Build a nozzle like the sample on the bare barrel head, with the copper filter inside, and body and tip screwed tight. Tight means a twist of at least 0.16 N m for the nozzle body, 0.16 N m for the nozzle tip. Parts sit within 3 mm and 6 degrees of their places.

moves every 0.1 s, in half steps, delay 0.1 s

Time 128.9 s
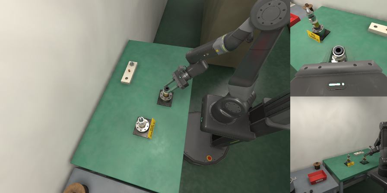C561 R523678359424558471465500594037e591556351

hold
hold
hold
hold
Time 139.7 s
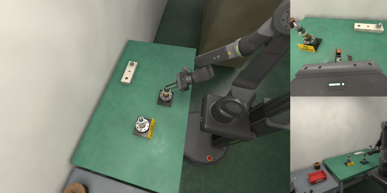C561 R523673360416554498498500600012e600553342

R500500500500500500528
hold
hold
hold
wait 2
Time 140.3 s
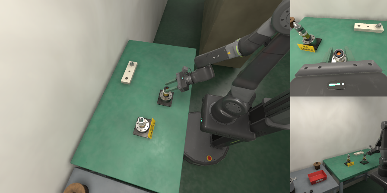C561 R523673360416554498498500600040e600553342

hold
hold
R498488500502498502514
R495476505507496505500
R483470519519486507500
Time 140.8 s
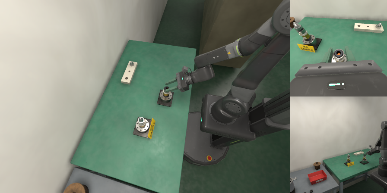C561 R523671360415553498497499600040e602553340

R469472534534474506500
R460480539546462506500
R460488539554452507500
R460492541558448506500
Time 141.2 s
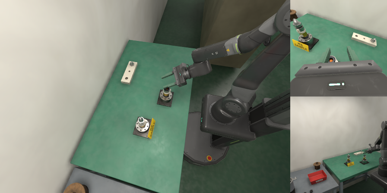C561 R516666367413550493476471593054e599554344

R462496541558448506500
R462498539556448507500
R464500539554448507500
R464500539554446507500
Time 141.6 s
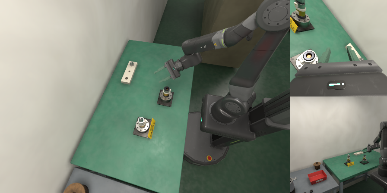C561 R508666376416551480448436557054e591556352

R464500539554446507500
R464502539554446509500
R466504538554446509500
R466504538552446509500
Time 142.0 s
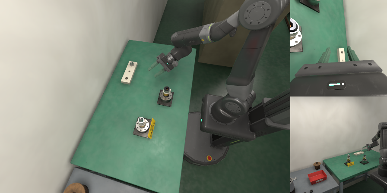C561 R500666385424557469440420503054e583560359

R466504538552444509500
R466506540550444508500
R466506540550444508500
R466506540550442508500
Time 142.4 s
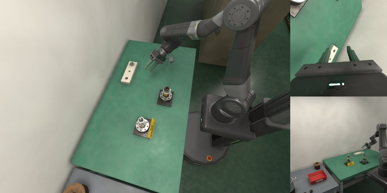C561 R492668394435566462455426449054e575565364

R469506542550440508500
R469508542548440506500
R467508542546440506500
R465510545545440504500
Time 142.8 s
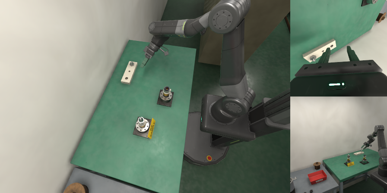C561 R485669403449577461491450414054e565572369

R467510546545438502500
R467510546545438500500
R465512547542438499500
R466516548540436497500
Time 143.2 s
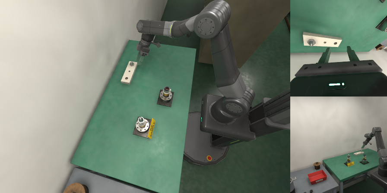C561 R477672414465588468535481408054e555580372

R466518548540434495500
R466520550539434493500
R464522551539434489500
R466528552536434486500
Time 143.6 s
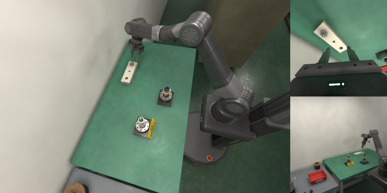C561 R469676425482597482575502434054e543592375

R468534548532438484500
R474544539524452484500
R482550525516468487500
R492542512507484493500
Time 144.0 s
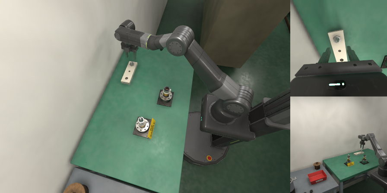C561 R463685435498600497596501471054e532608377

R500528502
R504514499
hold
hold
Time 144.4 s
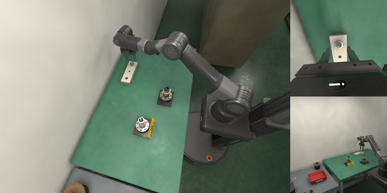C561 R462691436500600499597499475054e531610378

hold
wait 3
R503496495
hold
hold
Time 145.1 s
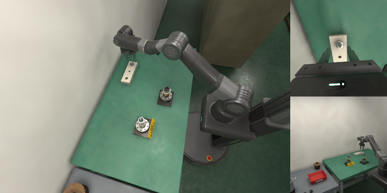C561 R462690436500600499597500475054e531610377

hold
R502510498502500500500
R502522498
R501540496502498502500
R502548498
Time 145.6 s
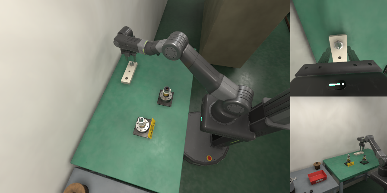C561 R462694436500600500597500475054e530611377

R502540498
R502526498
R502512498
hold
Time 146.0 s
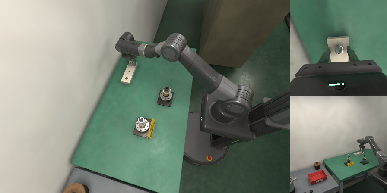C561 R462702435500600500597500476054e529613378

hold
R502496498500500500460
R502498498500500500460
R500498498500500500460
R502498498500500500460
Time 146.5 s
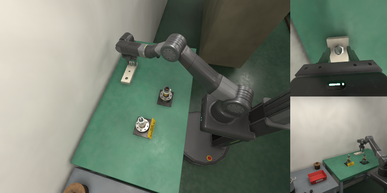C561 R462702435500600500597500476037e529613378

R502498498500500500490
R502498498500500500490
R502498500500500500490
hold
hold
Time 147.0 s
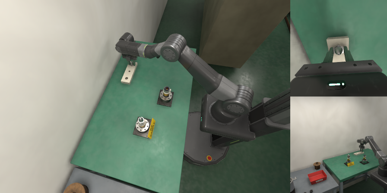C561 R462702435500600500597500476033e529613378

R502498498
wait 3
R502486498
R502472498
R503450495503498504500
R507430491505496505500
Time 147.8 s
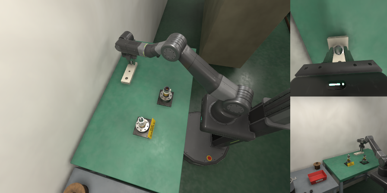C561 R462697435499600501597501476033e531610377

R517412479505488505500
R526410465503482506500
R540416449503478504500
R550428437502476502500
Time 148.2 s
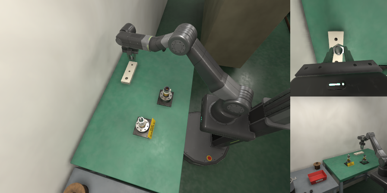C561 R468679429495600503599506488033e540593370

R557442429502474500500
R562452426500474498500
R564460422499474496500
R565468420499474496500
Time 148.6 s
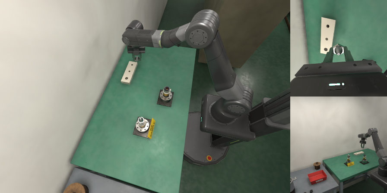C561 R481669413495600503600505507033e553576359

R567474418500474498500
R569478417500472498500
R569482417500472498500
R567486418500470498500
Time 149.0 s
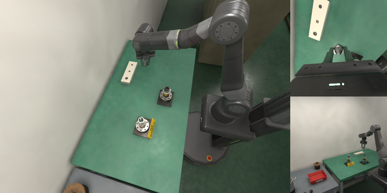C561 R495664396495600502596504528033e567564348

R567488418500470498500
R569488419500468498500
R569490419500466500500
R567494418500466500500
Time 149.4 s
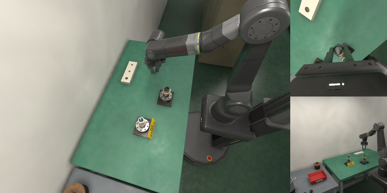C561 R510662378495600502587503550033e583557339

R567500419502466500500
R564508424500468498500
R553520440499474494500
R538528459499484492500
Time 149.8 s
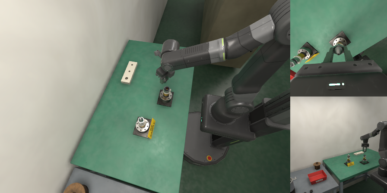C561 R523664362497600502573501569033e595553333

R519530479497492494500
R505524493
R502512500500500498500
R502502500
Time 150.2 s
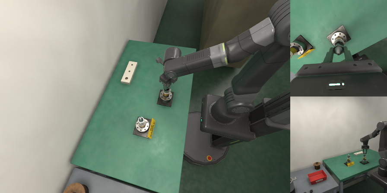C561 R525670360500600500570500571033e593554333

hold
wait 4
R500500502
hold
hold
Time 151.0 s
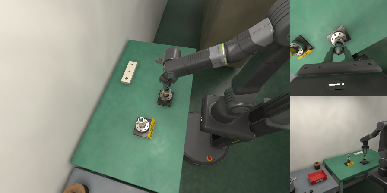C561 R525670360500600501570500571033e593554333

hold
R502504500
R502508500498500500500
R502510500
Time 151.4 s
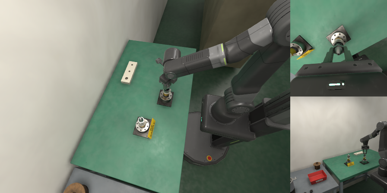C561 R525671360500600500570500571033e592554333

R502510502
R502510500
R502510500
hold
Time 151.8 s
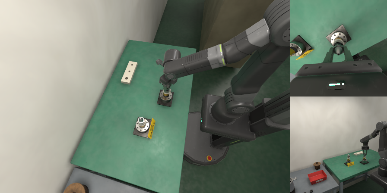C561 R526673360500600499570500571033e590554333

R498502502
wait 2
R498502502500546500500
R498502502500592500500
R498502502500612500500
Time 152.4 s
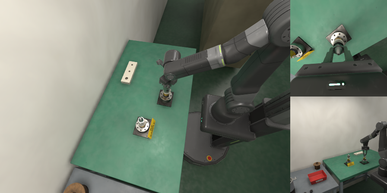C561 R526673359500600500585500553033e590554333

R501500504500614500500
R501500504500614500500
R501500504500612498500
R503500504500612498500
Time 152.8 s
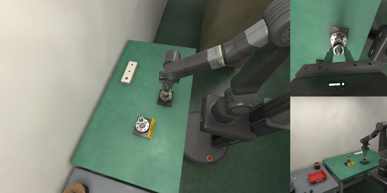C561 R525673359500600500596500473033e590554333

R503500504500614500500
R502500502500614500500
R502500502498614498500
R504500501498614500500
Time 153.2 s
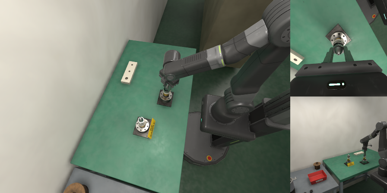C561 R525673360500600500545500411033e590554333

R504500501500612500500
R504500501498612498500
R504500499498614500500
R504500499498614500500
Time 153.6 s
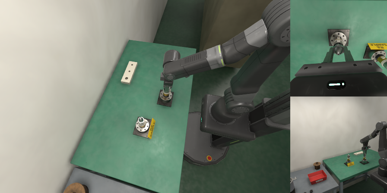C561 R525673360500600500464500407033e590554333

R504500499498614500500
R504500499498614500500
R504500497498614500500
R504500497498612500500
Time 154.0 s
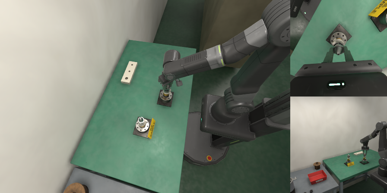C561 R525674360500600500406500465033e590554333

R504500497498612500500
R502500498498612500500
R502500498498614500500
R502500498498614500500
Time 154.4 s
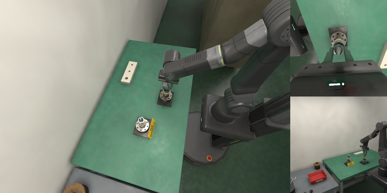C561 R526674360500600500411500546033e590554333

R502498498500612500500
R500498498500612500500
R500500498498604500513
R500500498500566500500
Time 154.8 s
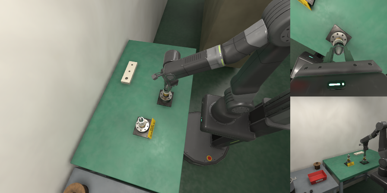C561 R526674360500600500475500597033e590554333

hold
hold
R502498500498492502500
R502498500498456502500
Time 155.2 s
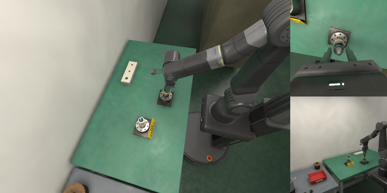C561 R526674360500600500493500600046e590554333

R502500500500416500500
R500500500502396500500
R500500500500392500500
R502498500500392500500
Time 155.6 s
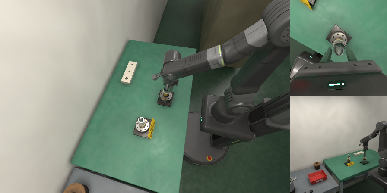C561 R525674360500600500437500578046e590554333

R502498500500392500500
R502500500500392500500
R500500500500392500500
R500500500500392500500
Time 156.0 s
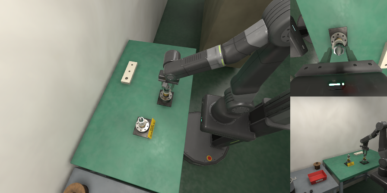C561 R526674360500600500402500518046e590554333

R502498500500392500500
R502500500500392500500
R502500500500394500500
R500500500500394500500
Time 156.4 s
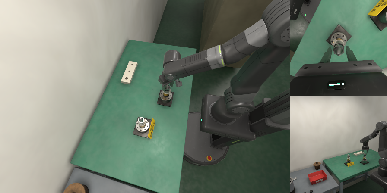C561 R526674360500600500425500433046e590554333

R500498500500392500500
R502498500500392500500
R502500500500392500500
R502500500500392500500
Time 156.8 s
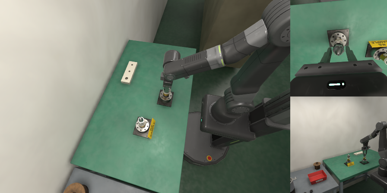C561 R526674360500600500496500400046e590554333

R500500500500392500500
R502498500500392500500
R502498500500392500500
R502500500500394500500
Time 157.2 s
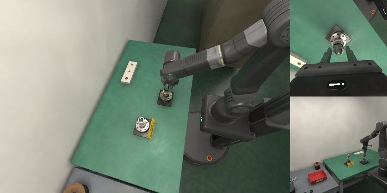C561 R526674360500600500570500428046e590554333

R500500500500394502500
R500500500500392502500
R502498500500392500500
R502498500500392500500
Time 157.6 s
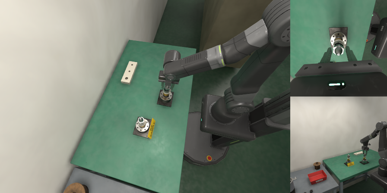C561 R526674360500600500600500500046e590554333

R500500500500400500500
R500500500500438500500
R502500500500478500500
hold
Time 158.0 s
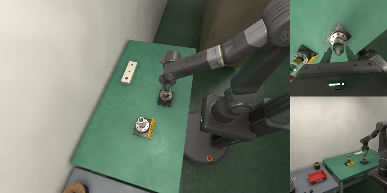C561 R526674360500600500584500555046e590554333

R502498500500500500460
R500498500500500500460
R500500500500500500460
R502500500500500500467
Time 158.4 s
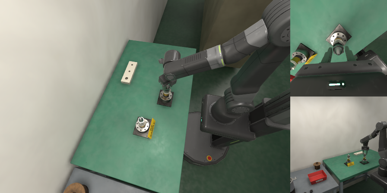C561 R526674360500600500583500555033e590554333

hold
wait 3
R502500500500546500500
R502500500500594500500
R502500500500612500500
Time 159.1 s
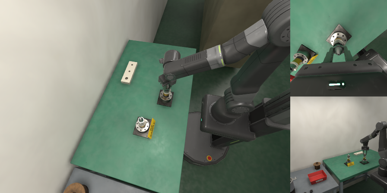C561 R526674360500600500594500534033e590554333

R502500500500612500500
R502500500500612500500
R502500500500612500500
R502500500500612500500
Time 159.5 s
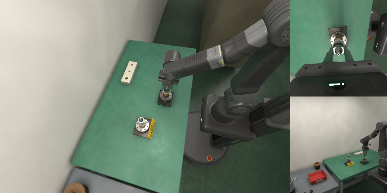C561 R525674360500600500588500453033e590554333

R502500500500612500500
R504500499500612500500
R504500499500612500500
R504500499498612498500
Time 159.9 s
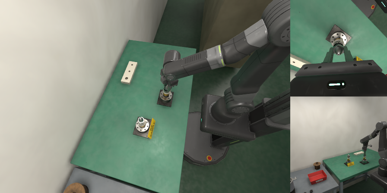C561 R525674360500600500525500403033e590554333

R504500499498612500500
R504500499500612500500
R504500499498612498500
R504500499498612500500
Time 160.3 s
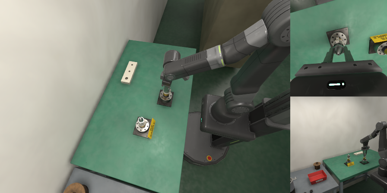C561 R525674360500600500445500417033e590554333

R504500497500612500500
R504500497498612500500
R504500497498612500500
R502500498498612500500
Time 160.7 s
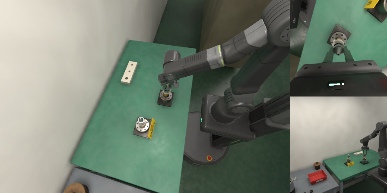C561 R525674360500600500401500486033e590554333

R502500498498612500500
R502500498498612500500
R502500498498612500500
R502500498498612500500
